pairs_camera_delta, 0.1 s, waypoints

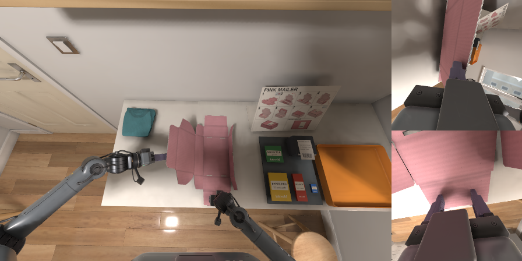R 118 378 837, 0 36 93, 100 4 -1, 65. L -139 124 724, 83 -3 55, 52 -30 -80, 0. Base. Head 0 69. Camera 931, 0 -36 -93

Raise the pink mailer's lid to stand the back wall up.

R: position x=+4 y=+6 z=+10 rotation rx=-0.1 ry=-0.3 rz=+0.0 grip=+1 | L: position x=+50 y=+0 z=+0 rotation rx=-0.2 ry=-1.2 rz=+0.7 grip=+1 | base forward=+0 left=+0 turn_left=+0.0 | head pan=+0.5 tilt=+0.0
